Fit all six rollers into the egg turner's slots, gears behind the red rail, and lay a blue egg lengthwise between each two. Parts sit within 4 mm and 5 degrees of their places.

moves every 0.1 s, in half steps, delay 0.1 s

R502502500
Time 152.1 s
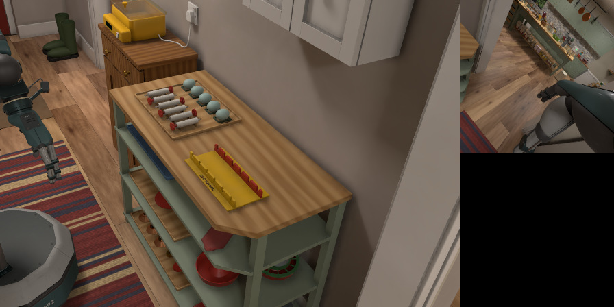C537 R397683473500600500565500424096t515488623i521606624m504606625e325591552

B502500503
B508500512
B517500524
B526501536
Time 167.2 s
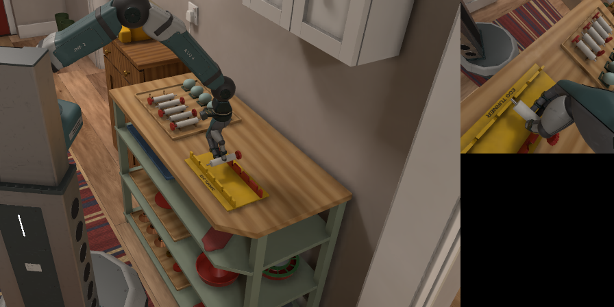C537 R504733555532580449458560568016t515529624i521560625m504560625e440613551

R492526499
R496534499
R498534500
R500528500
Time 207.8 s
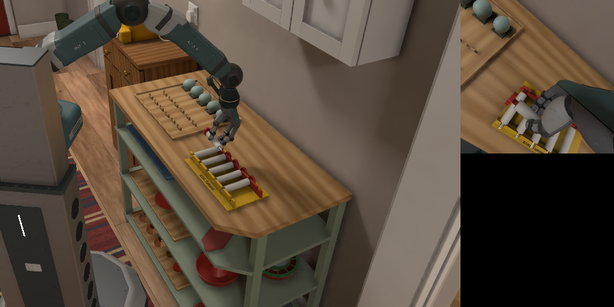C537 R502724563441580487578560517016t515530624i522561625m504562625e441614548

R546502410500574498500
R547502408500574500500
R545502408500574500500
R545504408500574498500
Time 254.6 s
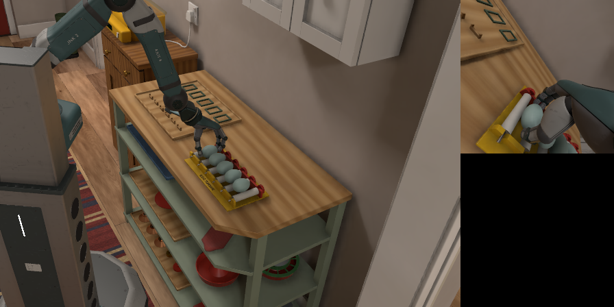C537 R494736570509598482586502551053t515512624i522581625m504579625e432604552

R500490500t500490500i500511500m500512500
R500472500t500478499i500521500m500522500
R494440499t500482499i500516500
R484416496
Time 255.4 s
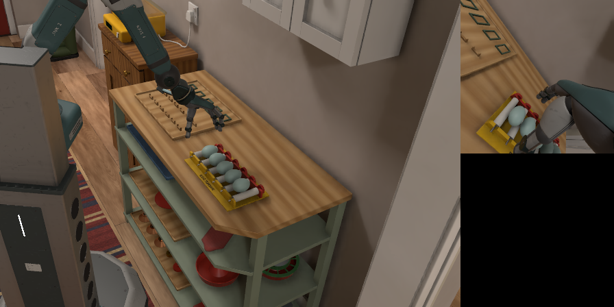C537 R483710567510598482586501552096t515491624i522603625m504603625e409585546

R459474488
R479488493
hold
R498500498
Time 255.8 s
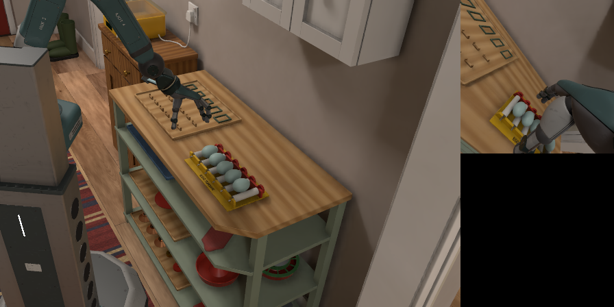C537 R477706566509598482586502551096t515491624i522603625m504603625e402582544

hold
hold
hold
hold
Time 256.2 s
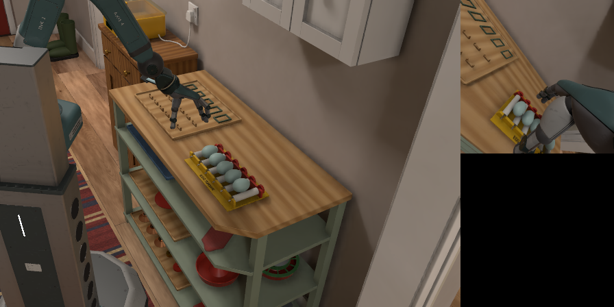C537 R477706566509598482586502551096t515491624i522603625m504603625e402581544

hold
hold
hold
hold
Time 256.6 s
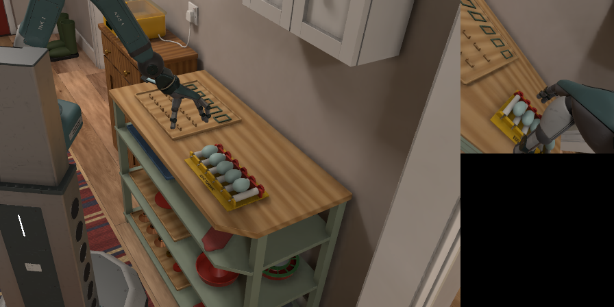C537 R477706566509598482586502551096t515491624i522603625m504603625e402581544

hold
hold
hold
hold
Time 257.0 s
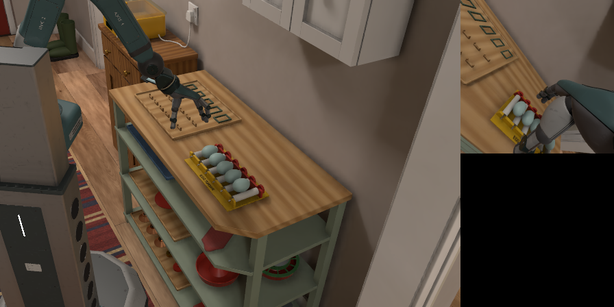C537 R477706566509598482586502551096t515491624i522603625m504603625e402581544

done
